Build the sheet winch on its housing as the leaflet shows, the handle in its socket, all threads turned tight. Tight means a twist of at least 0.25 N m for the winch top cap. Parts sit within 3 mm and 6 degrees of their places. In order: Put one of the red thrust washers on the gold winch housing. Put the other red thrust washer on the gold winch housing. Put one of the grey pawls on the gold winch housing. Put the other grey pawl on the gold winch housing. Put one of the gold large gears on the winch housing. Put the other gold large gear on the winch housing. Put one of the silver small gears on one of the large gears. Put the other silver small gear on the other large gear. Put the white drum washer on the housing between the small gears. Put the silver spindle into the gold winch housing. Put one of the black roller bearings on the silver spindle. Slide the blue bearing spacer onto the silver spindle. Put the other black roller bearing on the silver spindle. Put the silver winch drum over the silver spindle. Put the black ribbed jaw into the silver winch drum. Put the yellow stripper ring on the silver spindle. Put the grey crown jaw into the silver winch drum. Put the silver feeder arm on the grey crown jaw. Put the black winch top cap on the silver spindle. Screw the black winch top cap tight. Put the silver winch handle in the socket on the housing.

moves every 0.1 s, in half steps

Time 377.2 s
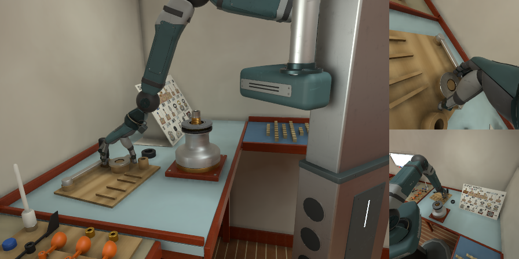C518 R437589458498600509400498498086t515496625i521597626m504597625e508459454

hold
Rt500504500i500496500m500495500
Rt500504500i500497500m500495501
Rt500504500i501497500m500495500
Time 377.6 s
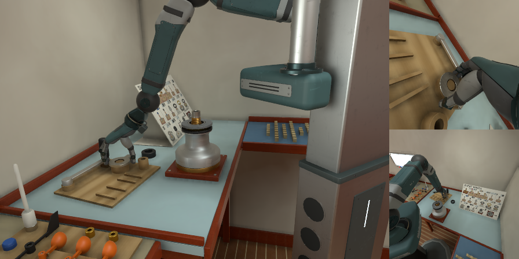C518 R437589458498600509400498498075t515502625i521592626m504591625e508459454

Rt500504500i501497500m500495500
Rt500504500i500497500m500495500
Rt500504500i500496500m500499500
Rt500499500m500501500
Rt499500500i500501500m500499500
Rt500512500i500494500m500495499
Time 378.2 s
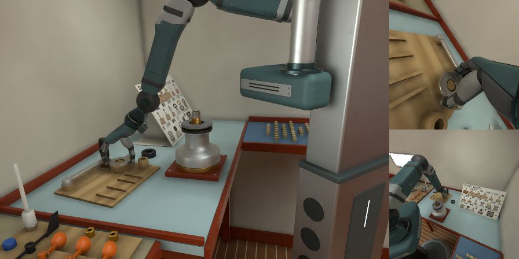C518 R437589458498600509400498498069t515504625i521589626m504587625e508459454

Rt501525498i499486500m500491499
Rt502532496i499480499m500489499
hold
Rt502531495i499479498m501487498
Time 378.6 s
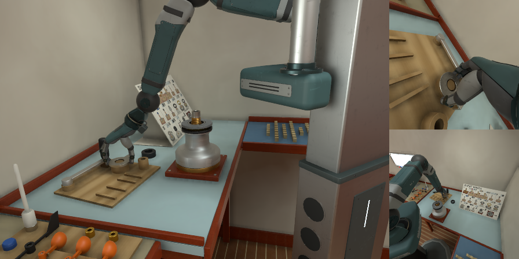C518 R437589458498600509400498498064t515507625i521587626m504586625e508459454

hold
hold
R500486500
R501472498
R503460499
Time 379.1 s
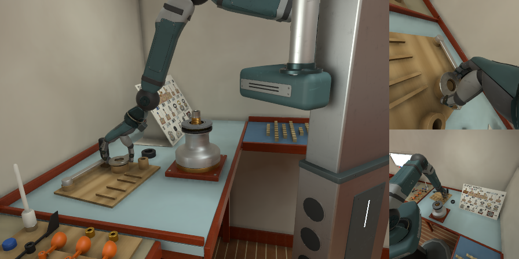C518 R437586458498600509400498498064t515507625i521587626m504586625e509457454

R506454501
R515456502
R523462509500502500500
R533460530500506500500
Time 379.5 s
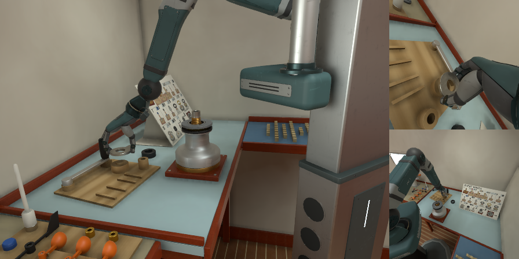C518 R440578459497600509400498499064t516507625i521587626m504586625e512449454

R544456555500512500500
R545456575500516500500
R538460582500518500500
R526472568501514498500
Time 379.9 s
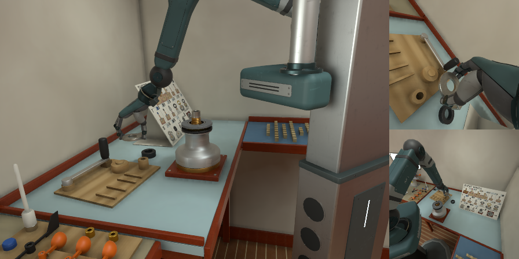C518 R448570472498600509400497509064t516507625i521587626m504586625e518440460

R518486547501508498500
R510494525501504498500
R504496509500502500500
hold
